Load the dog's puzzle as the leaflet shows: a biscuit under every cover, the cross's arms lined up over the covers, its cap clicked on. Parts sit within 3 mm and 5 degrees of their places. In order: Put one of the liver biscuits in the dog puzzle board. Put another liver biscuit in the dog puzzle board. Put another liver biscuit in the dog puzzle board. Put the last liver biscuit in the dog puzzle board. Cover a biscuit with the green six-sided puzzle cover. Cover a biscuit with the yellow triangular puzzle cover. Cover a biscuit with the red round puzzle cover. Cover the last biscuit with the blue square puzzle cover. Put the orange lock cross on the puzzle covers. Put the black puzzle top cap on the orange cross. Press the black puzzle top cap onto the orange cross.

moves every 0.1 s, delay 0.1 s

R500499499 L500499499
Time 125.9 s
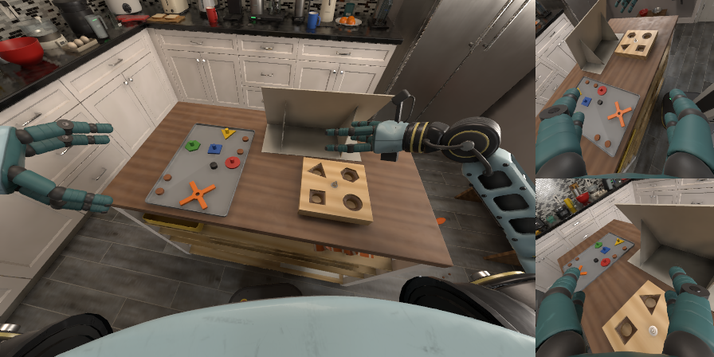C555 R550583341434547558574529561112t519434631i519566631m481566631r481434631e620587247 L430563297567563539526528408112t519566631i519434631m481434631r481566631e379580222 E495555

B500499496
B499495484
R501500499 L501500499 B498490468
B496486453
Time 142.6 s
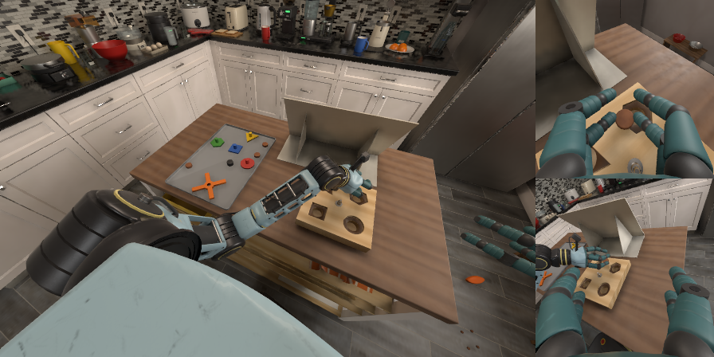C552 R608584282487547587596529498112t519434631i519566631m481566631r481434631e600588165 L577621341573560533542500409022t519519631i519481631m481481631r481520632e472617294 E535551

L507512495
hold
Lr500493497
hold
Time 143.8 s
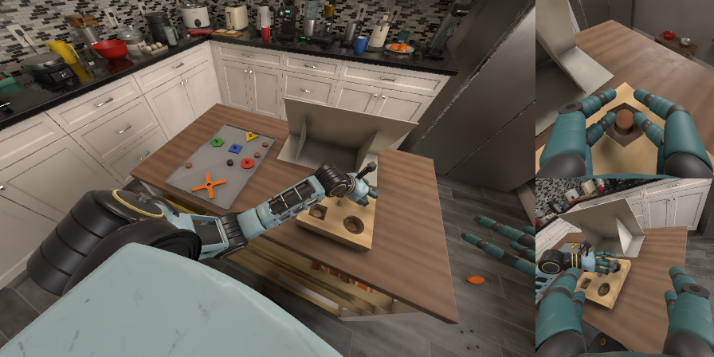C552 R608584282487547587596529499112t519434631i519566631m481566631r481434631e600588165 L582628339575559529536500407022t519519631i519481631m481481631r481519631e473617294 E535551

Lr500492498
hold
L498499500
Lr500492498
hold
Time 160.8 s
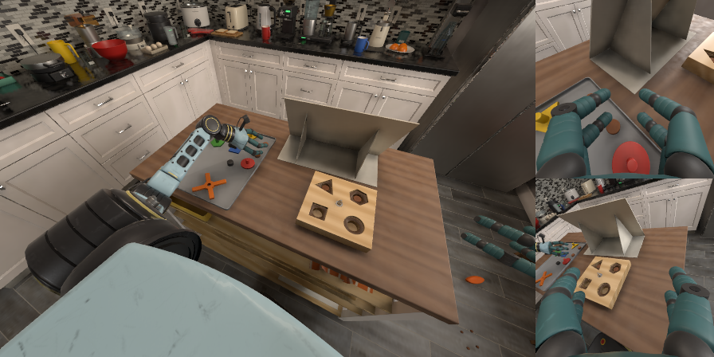C552 R608584282487547587596529498112t519434631i519566631m481566631r481434631e600588165 L491627396576558529536499407036t519526631i519474631m481475631r481526631e423603307 E535551

L496513507
L499507501
hold
hold
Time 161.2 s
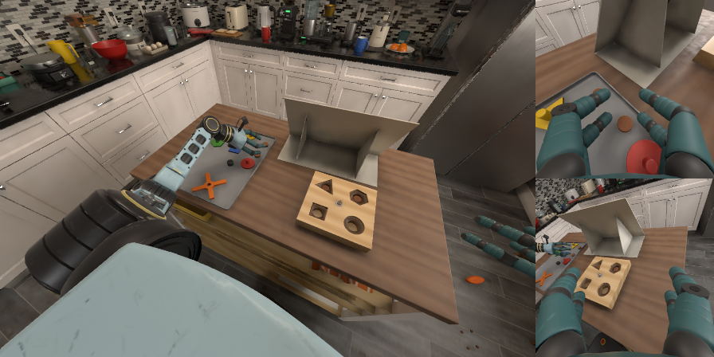C552 R608584282487547587596529499112t519434631i519566631m481566631r481434631e600588165 L490631399576559529536499407036t519526631i519474631m481475631r481526631e426603310 E535551

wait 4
L500499499
hold
hold
L500509498
L500518498501500500500
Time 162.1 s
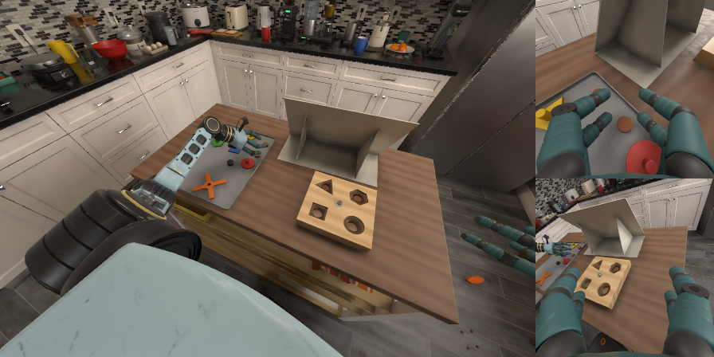C552 R608584282487547587596529499112t519434631i519566631m481566631r481434631e600588165 L490631399575559529536500407036t519526631i519474631m481475631r481526631e426603310 E535551

L500523498
L500521499
L500514499
L499506499
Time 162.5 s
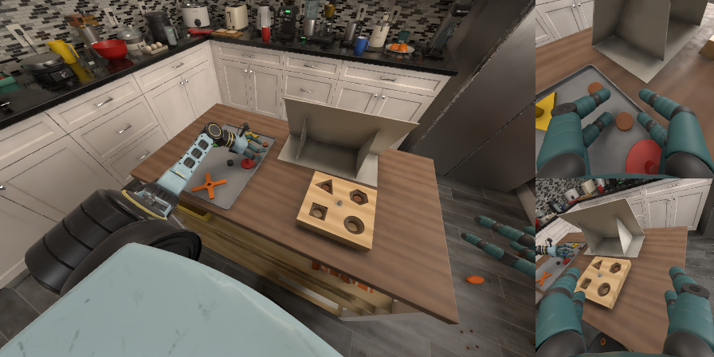C552 R608584282487547587596529499112t519434631i519566631m481566631r481434631e600588165 L490638399576559529536500407036t519526631i519474631m481475631r481526631e428605309 E535551

hold
hold
hold
L500499499t500495500i500505500m500504500r500495500
hold
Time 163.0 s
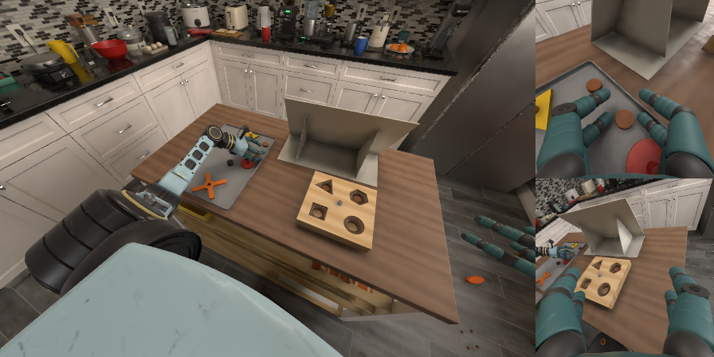C552 R608584282487547587596529499112t519434631i519566631m481566631r481434631e600588165 L490639399575559529536500407036t519526631i519474631m481475631r481526631e428605309 E535551

Lt500495500
Lt500496500i500504500m500504500r500496500
Li500503499r500497499
Lt500494498i500510497m500509497r500490497
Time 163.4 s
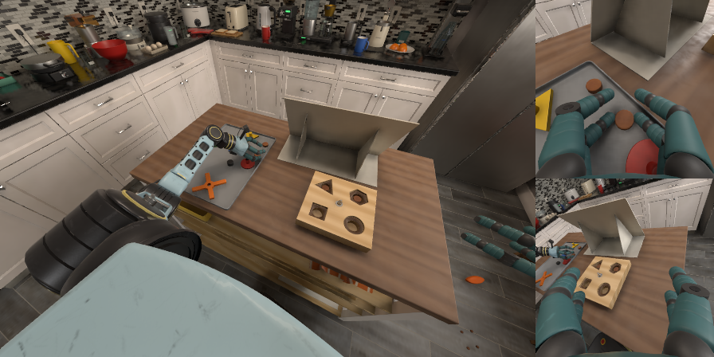C552 R608584282487547587596529499112t519434631i519566631m481566631r481434631e600588165 L490639399575559529536500407024t519520631i519479631m481479631r481520631e428605309 E535551

L500498499t500490497i500515495m500515495r500484495
L500488499t500490496i500515495m500517494r500483494
L501477496t500504502i500495503m500501501r500500501
L507469485t500508503i500490504r500501501
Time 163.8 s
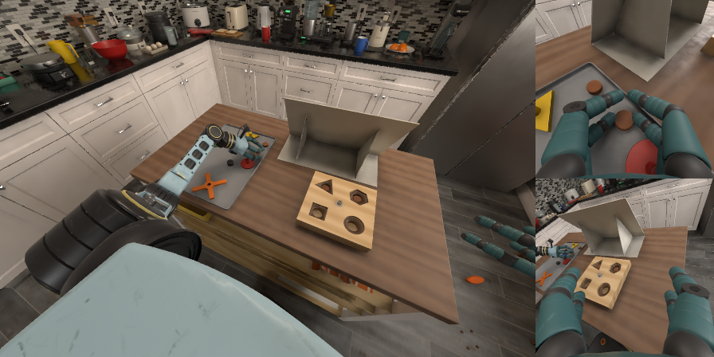C552 R608584282487547587596529499112t519434631i519566631m481566631r481434631e600588165 L490637399575559529536500407001t519510628i519493627m481481630r481518630e428605309 E535551

L514469471500501499500
L522475457500502499500
L527482448500503499500m500503500
L530487444500503500500
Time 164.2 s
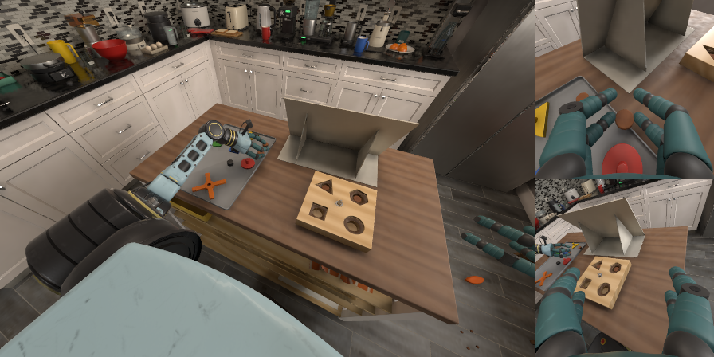C552 R608584282487547587596529499112t519434631i519566631m481566631r481434631e601588165 L495628389576559529535501406021t519519631i519482631m481480632r481520632e423605305 E535551

L531489443499503500500r500498500
L532489443499503499500m500503499
L533490443499504499500r500497499
L534491444m500503499
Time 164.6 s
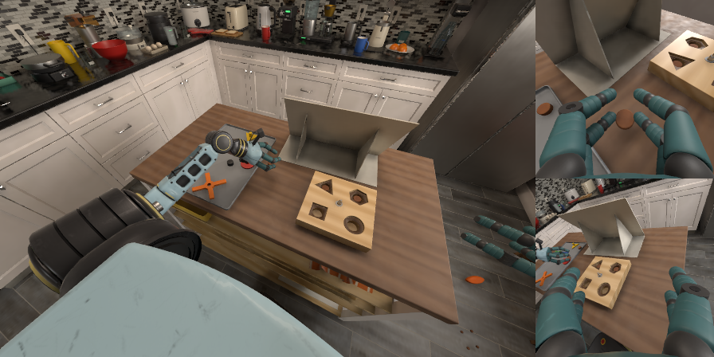C552 R608584282487547587596529499112t519434631i519566631m481566631r481434631e601588165 L507624369576559527533501406021t519519631i519482631m481480632r481520632e418607297 E535551

L536491446500504499500m500503499
L539493448r500497499
L542493450500503500500r500496499
L544495452499503500500
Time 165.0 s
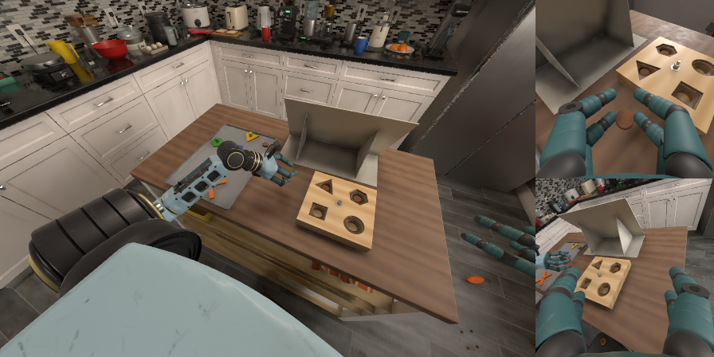C552 R608584282487547587596529499112t519434631i519566631m481566631r481434631e601588166 L520621351577559524530501405021t519519631i519482631m481481632r481520632e419610292 E535551

L546495454499503500500
L548497457499503499500m500504499
L550497459500503499500r500495499
L552499461500503499500m500504498r500495498
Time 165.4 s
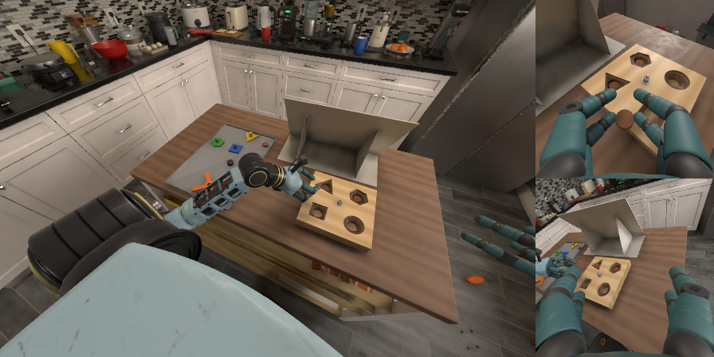C552 R608584282487547587596529498112t519434631i519566631m481566631r481434631e600588166 L537620335578559522527500404021t519519631i519482631m481481632r481520632e429616291 E535551

L552500462500503500500
L553500463500503500500
L552501464500503500500
L549503466500503499500m500505499r500495499
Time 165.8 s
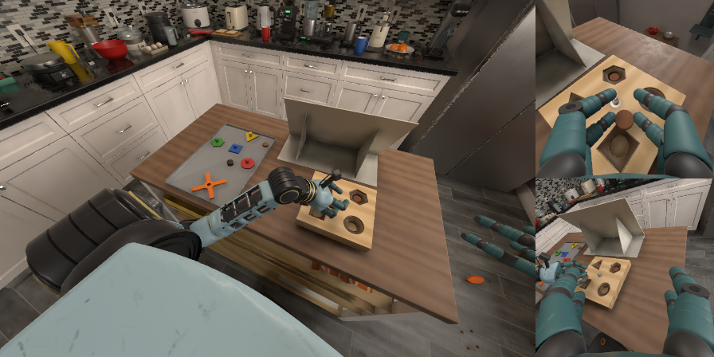C552 R608584282487547587596529498112t519434631i519566631m481566631r481434631e600588166 L555620322578559519524500403021t519519631i519482631m481480631r481519631e445621290 E535551

L543507470
L529512479500502499500
L516515488
L505513496
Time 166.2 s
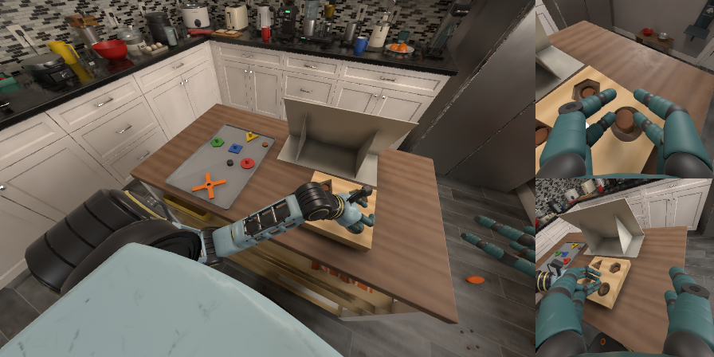C552 R608584282487547587596529498112t519434631i519566631m481566631r481434631e600588166 L570623313579559518522500402021t519519631i519482631m481480631r481519631e458622286 E535551

L500507499m500506499
hold
hold
Lm500506498
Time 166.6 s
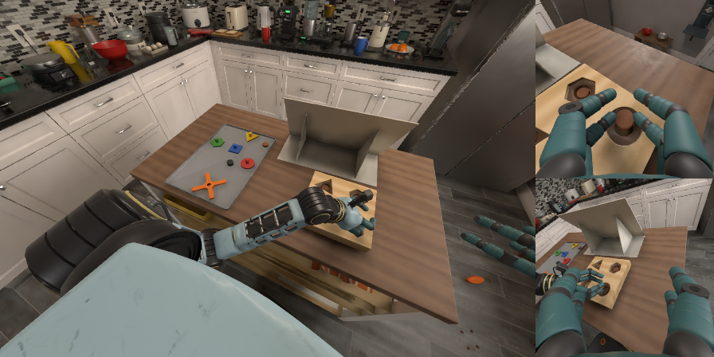C552 R608584282487547587596529499112t519434631i519566631m481566631r481434631e600588166 L571625312579558517521500402021t519519631i519482631m481481631r481519631e458623285 E535551

Lr500494498
hold
L498500500
hold
L498500500m500506498
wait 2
L498505500r500493498
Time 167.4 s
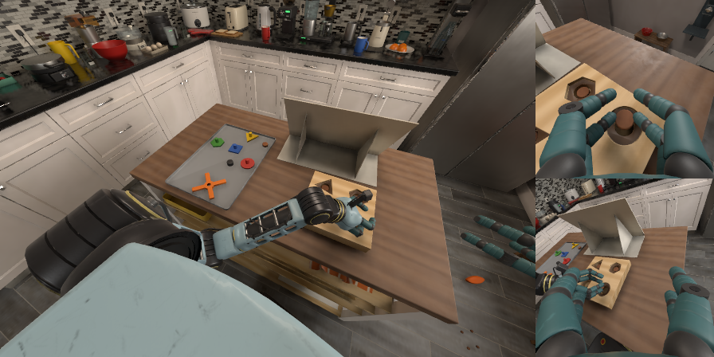C552 R608584282487547587596529499112t519434631i519566631m481566631r481434631e600588166 L570626312579558517521500402021t519519631i519482631m481481631r481519631e458623285 E535551

L498511500500500501500
L498514500m500507498
L499512500
L499507500
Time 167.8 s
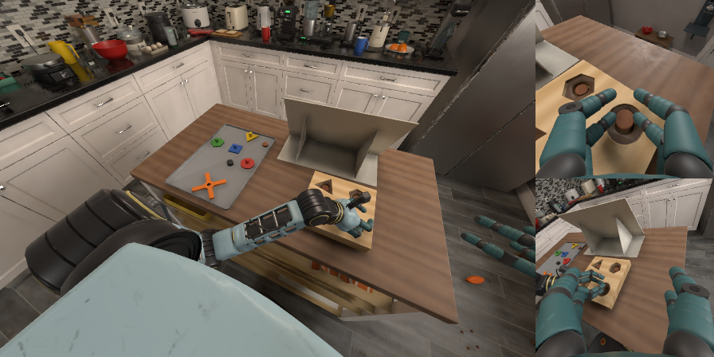C552 R608584282487547587596529499112t519434631i519566631m481566631r481434631e600588166 L570629312579559517521500402021t519519631i519482631m481481631r481519631e457623285 E535551

hold
hold
hold
Lt500506500i500494500m500501498r500499499
Lt500507500i500492500m500498499r500501499
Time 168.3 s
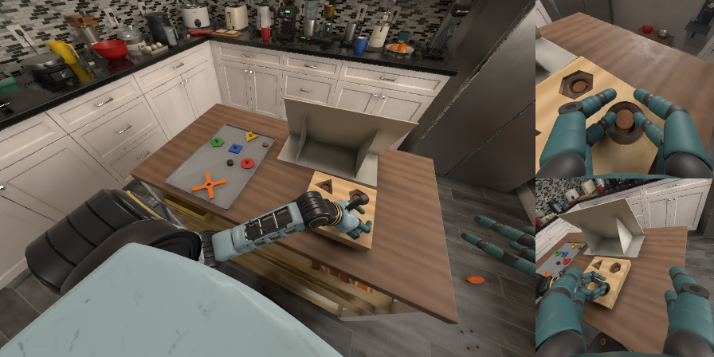C552 R608584282487547587596529499112t519434631i519566631m481566631r481434631e600588166 L570631312579559517521500402021t519519631i519482631m481481631r481519631e457623284 E535551

Li500493500m500497499r500503499
Lm500497499r500503499
Lm500496500r500504500
Lm500496501r500504501
